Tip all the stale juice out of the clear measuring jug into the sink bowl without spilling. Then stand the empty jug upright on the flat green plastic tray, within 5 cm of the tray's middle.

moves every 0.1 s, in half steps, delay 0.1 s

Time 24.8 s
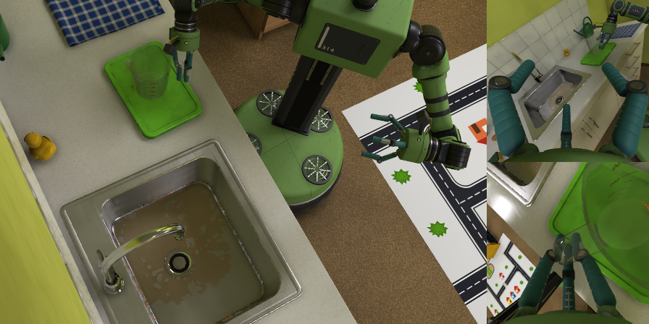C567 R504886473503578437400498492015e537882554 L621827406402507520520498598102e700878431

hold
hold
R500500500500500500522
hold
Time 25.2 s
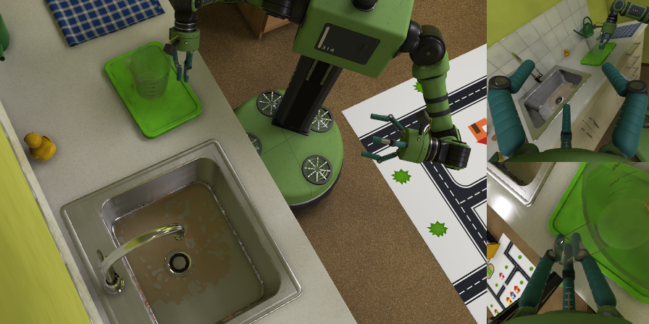C567 R504886473503578437400498492015e537882554 L621827406402507520520498598102e700878431

hold
hold
R501498503
R502488513498500499500
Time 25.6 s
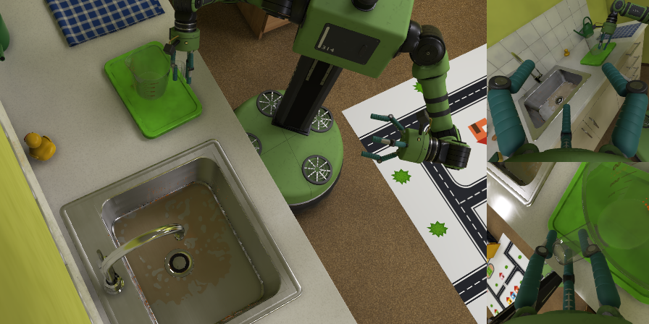C567 R504886473503578438400498492038e537882554 L621827406402507520520498598102e700878431

R507472526
R503448545
R500430559501500498500e490454540
R497420566e486444544
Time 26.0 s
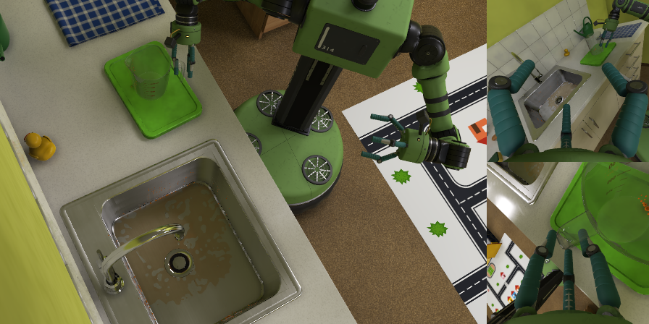C567 R505881477503577437400498493038e538881556 L621827406402507520520498598102e700878431

R496422563
R496436550
R498456533
R500478518
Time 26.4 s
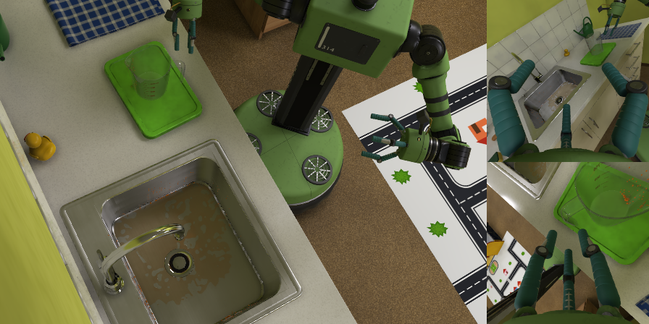C567 R504867489504578437400499493038e535872562 L621827406402507520520498598102e700878431

hold
hold
hold
hold
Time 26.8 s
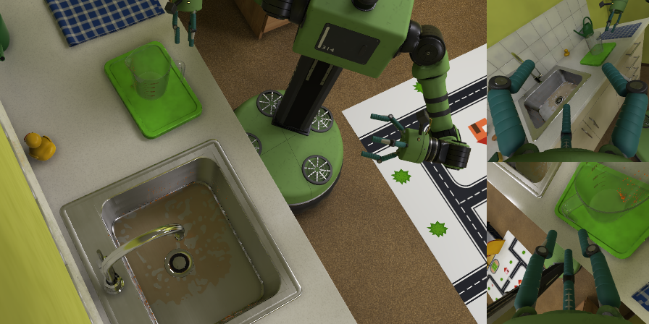C567 R504864491504578437400499493038e534871563 L621827406402507520520498598102e700878431

hold
hold
hold
hold
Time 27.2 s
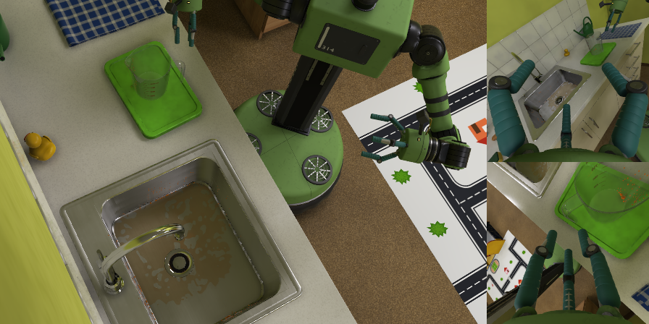C567 R504864491504578437400499493038e534871563 L621827406402507520520498598102e700878431

hold
hold
hold
hold
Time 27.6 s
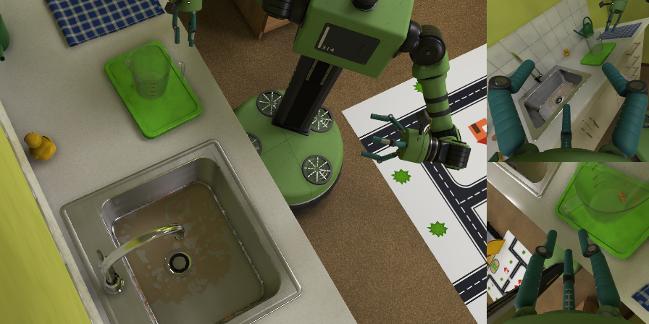C567 R504864491504578437400499493038e534871563 L621827406402507520520498598102e700878431

hold
hold
hold
hold
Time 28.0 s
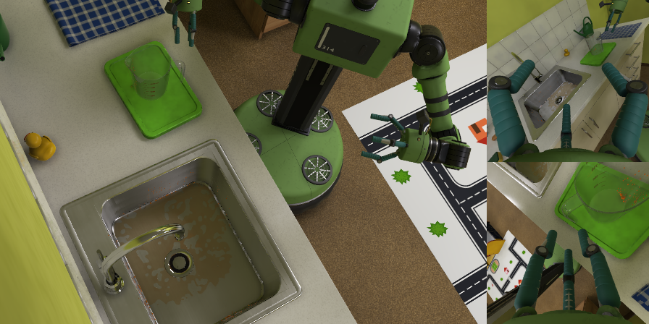C567 R504864491504578437400499493038e534871563 L621827406402507520520498598102e700878431

done
